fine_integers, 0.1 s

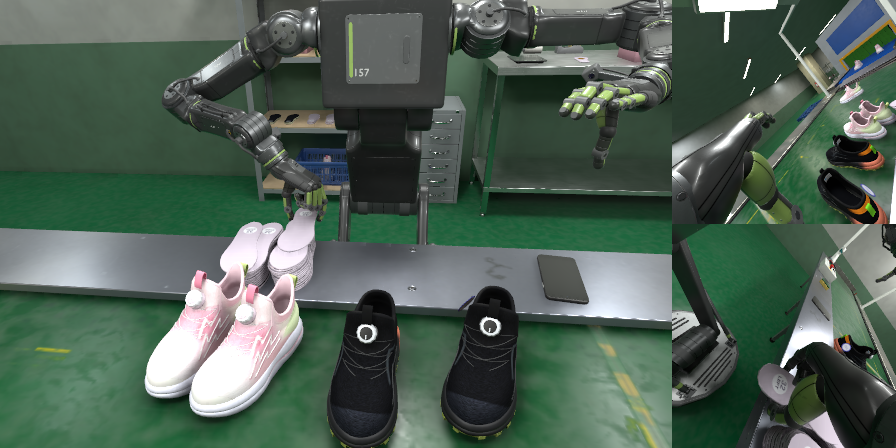R 246 -164 56, 10 -1 -100, 2 100 0, 32, tips 15 14 124, 15 79 125, 6 44 74, -10 40 65, -22 40 58. L 470 307 295, 45 -44 -77, -54 56 -63, 96, tips 15 36 106, 21 -130 107, 4 -130 108, -13 -131 104, -31 -124 84. Camera 1147 40 513, -88 -13 -46, -13 99 -3
24647,-16387,5612,257,30455,-85,3246,1484,1401,12422,1480,7901,12466,636,4392,7374,-1008,4028,6483,-2196,3961,5829,46959,30668,29517,-10343,25306,-8958,9600,1519,3607,10648,2137,-13004,10743,441,-13000,10833,-1258,-13119,10434,-3063,-12418,8449

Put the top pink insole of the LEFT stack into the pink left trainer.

24523,-16248,5938,42,30715,-69,2713,1485,1801,12422,1480,7551,12566,638,4389,7364,-991,4038,6558,-2096,3861,5929,46966,30665,29516,-10333,25302,-8956,9600,1507,3610,10649,2132,-13017,10734,447,-13001,10828,-1252,-13119,10429,-3101,-12559,8369
